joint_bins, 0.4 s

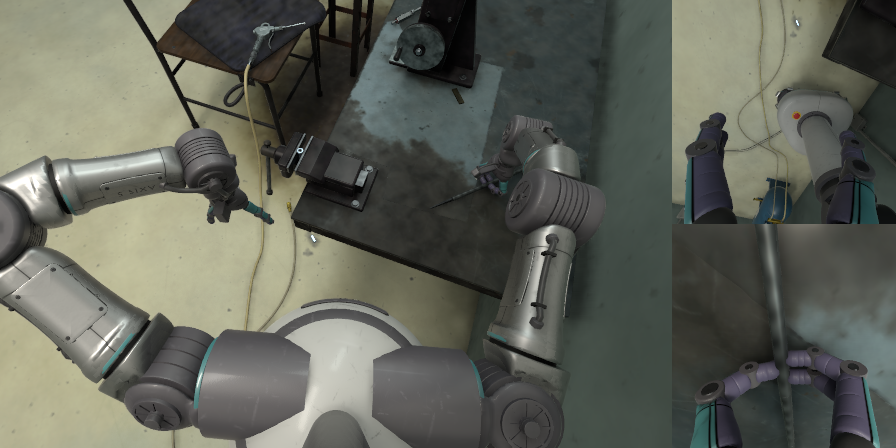R joints 106 15 0 50 -5 -56 -40, 442 -293 -3, 0 0 -100, 88 48 0, 3, tips 0 -8 82, 8 6 83, -8 6 83. L joints 142 51 45 126 114 73 -31, 267 187 122, 0 0 -100, 0 -100 0, 83, tips 0 50 96, 8 -49 97, -8 -49 97. Torso joints 68. Camera 38 5 663, 39 3 -92, 8 -100 0

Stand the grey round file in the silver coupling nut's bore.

133 128 127 131 128 126 128 0 128 128 128 128 128 128 128 128 128 128 128 128 128 128 128 128 255 128 128 128 128 128 128 128 128 128 128
